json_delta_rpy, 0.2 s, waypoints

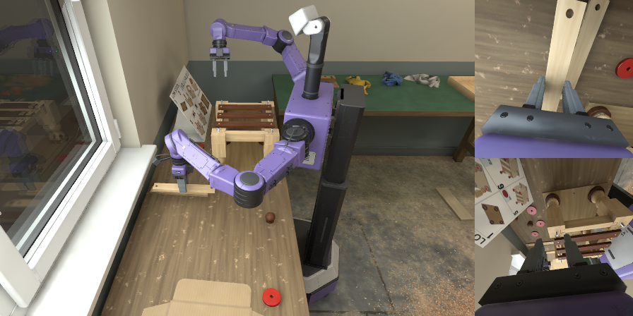R 491 -166 342, -13 41 -90, -95 -31 0, 40. L 472 370 88, 0 0 -100, 23 -97 0, 35. Base. Camera 14 1183 897, 22 -77 -60, -96 -28 0

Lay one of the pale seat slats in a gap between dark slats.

{"right": {"position": {"x": -0.3, "y": -0.2, "z": 0.0}}, "left": {"position": {"x": -26.3, "y": -33.1, "z": 52.2}, "rotation": {"roll": 0.0, "pitch": 0.2, "yaw": 0.5}, "grip": 0.21}}
